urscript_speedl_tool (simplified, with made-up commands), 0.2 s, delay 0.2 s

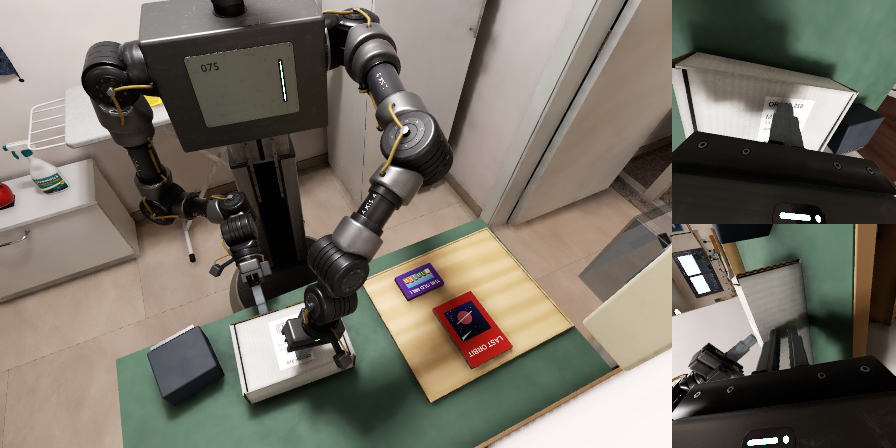R -186 853 400, 32 42 -85, -14 91 40, 13. L -86 813 286, -32 94 -12, -88 -34 -33, 0. Base. Camera 1755, -1 79 61, 100 2 0

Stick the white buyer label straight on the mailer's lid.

right: speedl(in_tool([0.000, 0.000, 0.000, 0.00, 0.00, 0.00]), a=5)
right: rq_move(225)
left: speedl(in_tool([-0.106, 0.002, 0.006, 0.00, 0.00, 0.00]), a=5)
left: rq_move(255)
set_base([0.000, 0.000, 0.00])
